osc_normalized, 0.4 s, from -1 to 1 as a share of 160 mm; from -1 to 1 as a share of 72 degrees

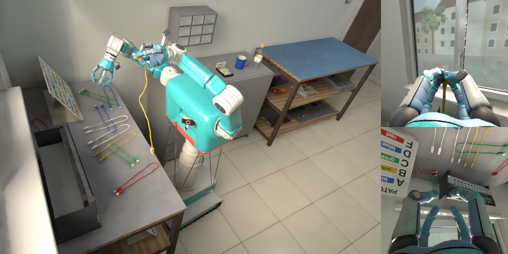R 485 -301 327, 54 19 -82, 31 86 40, 35, tips 0 -24 123, 24 0 123, 0 24 123, -24 0 123. L 485 120 691, 93 24 27, -1 -72 69, 3, tips 0 2 120, 6 0 123, 0 -14 122, -16 0 122. Base. Camera 922 905 1164, -52 -55 -66, -80 58 14

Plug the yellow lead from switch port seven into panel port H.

[-0.008, 0.046, -0.008, 0.000, 0.001, -0.007, 0.44, 0.000, 0.000, 0.000, 0.000, 0.000, 0.000, 0.000, 0.000, 0.000, 0.000, 0.000, 0.000, 0.031, -0.042, 0.004, 0.000, 0.000, 0.000, 1.00, 0.000, 0.000, 0.000, 0.000, 0.000, 0.000, 0.000, 0.000, 0.000, 0.000, 0.000, 0.000, 0.000, 0.000, 0.000]
